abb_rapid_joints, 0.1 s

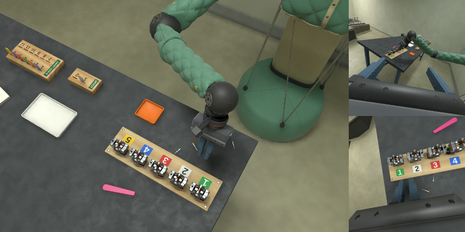R joints 63 25 -54 98 45 -97 -130, 887 -46 121, 45 6 -89, 8 -100 -2, 12. L joints 10 49 22 132 -74 66 -19, 584 355 317, 49 -85 -20, -86 -51 5, 110. Torso joints 626. Camera 1220 114 1056, -37 -29 -88, -56 83 -4
T_ROB_R: MoveAbsJ [62.8,24.8,-53.9,98.2,45.2,-97.4,-129.9], vmax, fine, tool0;
T_ROB_R: g_MoveTo 12.0;
T_ROB_L: MoveAbsJ [9.9,49.1,22.0,131.6,-73.5,66.2,-19.1], vmax, fine, tool0;
T_ROB_L: g_MoveTo 110.0;
Set_torso [626.0];

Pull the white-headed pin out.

T_ROB_R: MoveAbsJ [64.1,20.3,-55.8,90.5,46.0,-98.0,-131.0], vmax, fine, tool0;
T_ROB_L: MoveAbsJ [10.0,49.1,22.0,131.7,-73.5,66.2,-19.1], vmax, fine, tool0;
